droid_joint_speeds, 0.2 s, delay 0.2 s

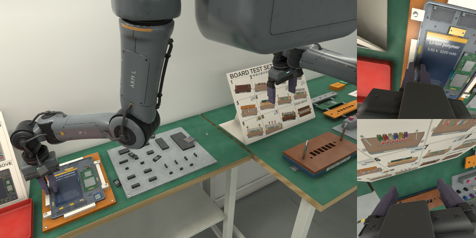R joints -35 10 8 135 3 -100 -1, 238 -351 175, 1 -20 -98, -4 -98 20, 94. L joints 10 3 41 74 36 -83 -77, 351 542 27, 0 0 -100, 0 -100 0, 13. Torso joints 597. Base. Camera -362 405 587, 78 -38 -49, -46 -89 -6

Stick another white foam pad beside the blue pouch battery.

[-0.01, 0.00, 0.00, -0.01, 0.00, 0.01, 0.00, 0.00, 0.18, 0.22, -0.27, -0.40, 0.83, -0.15, 0.62, 0.75, 0.003, 0.000, 0.000, 0.00]
